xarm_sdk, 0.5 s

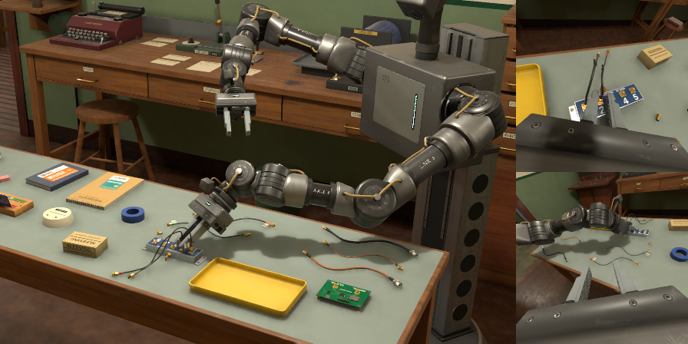R 570 -115 193, 30 83 -47, 94 -34 0, 40. L 832 140 38, 79 8 -61, 11 -99 0, 14. Camera 1330 1506 849, -41 -82 -40, -90 45 2
right.set_servo_cartesian([570.3, -114.7, 193.0, 179.9, -61.9, 70.2])
right.set_gripper_position(311)
left.set_servo_cartesian([831.9, 139.7, 37.7, 179.7, -52.6, 6.3])
left.set_gripper_position(106)

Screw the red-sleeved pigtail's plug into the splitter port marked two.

right.set_servo_cartesian([570.5, -114.2, 192.9, 180.0, -61.9, 70.2])
left.set_servo_cartesian([832.9, 140.7, 37.4, 179.6, -52.4, 25.6])
left.set_gripper_position(99)
